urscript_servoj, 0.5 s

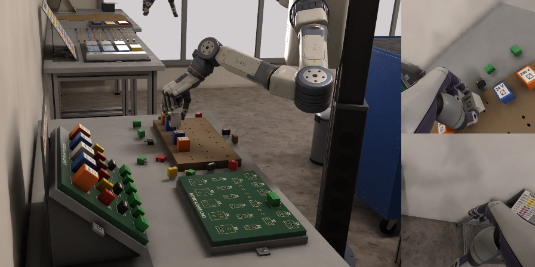R joints 114 27 -97 92 -102 78 -112, 614 -64 327, 0 0 -100, 100 0 0, 96, tips 15 -12 123, 21 106 124, 4 106 125, -13 107 122, -28 104 102. L joints -13 64 10 126 37 -79 54, 445 430 87, 0 0 -100, -90 -43 0, 15, tips 15 -25 124, 15 -66 126, 7 -44 66, -10 -40 59, -21 -40 53. Torso joints 727. Base. Camera 149 1815 554, 14 -93 -35, -99 -17 4
servoj([1.9877, 0.4656, -1.6938, 1.6106, -1.7886, 1.3572, -1.9596]) # right
rq_move(0) # right
set_thumb([0.015, -0.012, 0.123]) # right
set_index([0.021, 0.106, 0.124]) # right
set_middle([0.004, 0.106, 0.125]) # right
set_ring([-0.013, 0.107, 0.122]) # right
set_little([-0.028, 0.104, 0.102]) # right
servoj([-0.2243, 1.1202, 0.1712, 2.1961, 0.6467, -1.3705, 0.9381]) # left
rq_move(214) # left
set_thumb([0.015, -0.025, 0.124]) # left
set_index([0.015, -0.066, 0.126]) # left
set_middle([0.007, -0.044, 0.066]) # left
set_ring([-0.010, -0.040, 0.059]) # left
set_little([-0.021, -0.040, 0.053]) # left
set_torso([0.727])
set_base([0.000, 0.000, 0.0000])

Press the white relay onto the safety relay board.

servoj([1.9872, 0.4657, -1.6940, 1.6098, -1.7886, 1.3568, -1.9605]) # right
servoj([-0.4952, 1.0052, 0.7373, 2.0945, 0.8765, -1.3883, 0.5173]) # left
rq_move(252) # left
set_thumb([0.017, -0.040, 0.121]) # left
set_index([0.018, -0.051, 0.122]) # left
set_middle([0.007, -0.045, 0.063]) # left
set_ring([-0.010, -0.042, 0.057]) # left
set_little([-0.021, -0.041, 0.052]) # left
set_base([0.000, 0.000, 0.0002])
